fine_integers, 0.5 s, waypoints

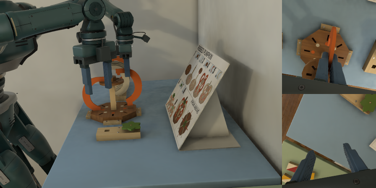R 440 -377 228, 0 0 -100, 70 71 0, 58. L 505 10 172, 0 -1 -100, 1 -100 1, 5. Base. Camera 558 -1209 455, 0 96 -29, 100 -1 -6
43987,-37698,22850,11921,29062,82,5784,50497,1032,17224,31344,96,9,544,0,0,0

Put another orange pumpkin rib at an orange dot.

44011,-37683,22861,11921,29062,78,5784,50514,1176,16717,31386,87,-116,44,-4,15,2
